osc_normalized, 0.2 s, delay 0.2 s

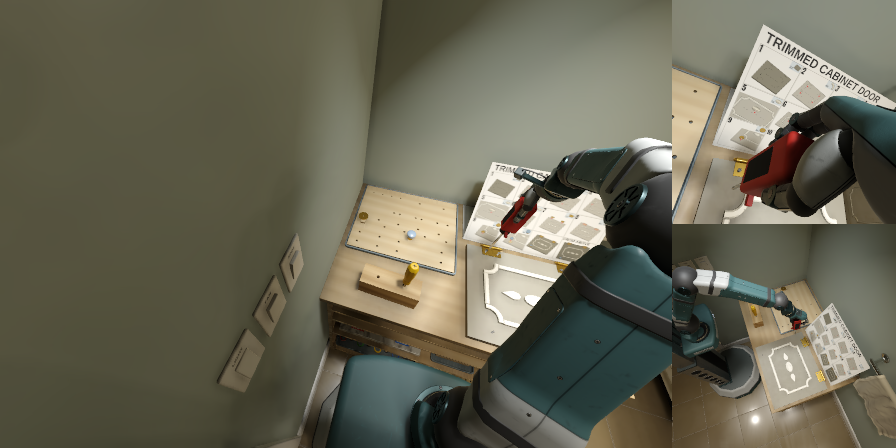R 611 -171 276, -11 13 -99, 89 -43 -15, 36, tips 9 19 124, 27 67 125, 5 74 125. Base. Camera 13 194 816, 60 18 -78, 28 -96 0

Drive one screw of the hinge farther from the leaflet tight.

[0.070, -0.127, -0.088, -0.003, 0.007, -0.035, 0.56, 0.000, 0.000, 0.000, 0.002, -0.008, -0.004, 0.000, 0.000, 0.000, 0.000, 0.000, 0.000]
